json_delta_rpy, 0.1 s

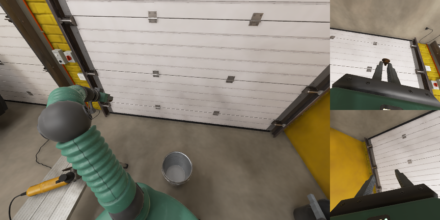R 631 -382 756, 93 30 -21, -31 95 -1, 68. L 297 739 919, 58 44 -68, -53 84 9, 16. Base. Head 43 45. Camera 92 56 1418, 52 48 -70, 68 -73 0

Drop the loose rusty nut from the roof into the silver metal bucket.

{"left": {"position": {"x": 2.6, "y": -9.5, "z": -39.4}, "rotation": {"roll": -0.9, "pitch": 0.9, "yaw": 0.9}, "grip": 0.13}}
